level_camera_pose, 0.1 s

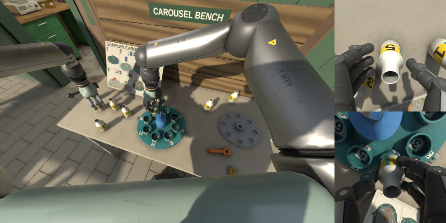R -71 505 394, -1 100 0, -94 0 -35, 35, tips 0 -25 145, 23 19 145, 0 28 147, -23 18 145. L -425 528 445, -1 100 0, -59 0 81, 54, tips 0 36 145, 23 -35 147, 0 -35 147, -23 -35 147. Base. Camera 586, 0 81 58, 100 0 0
R482626348499600500406500465035t500500500i500500500m500500500r500500500 L394632361499600500441500581054t500500500i500500500m500500500r500500500 B500500500

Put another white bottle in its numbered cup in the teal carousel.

R483627348499600500406500465021t500506499m500491498r500499500 L394632361499600500441500581051t500498500i500502500m500502500r500502500
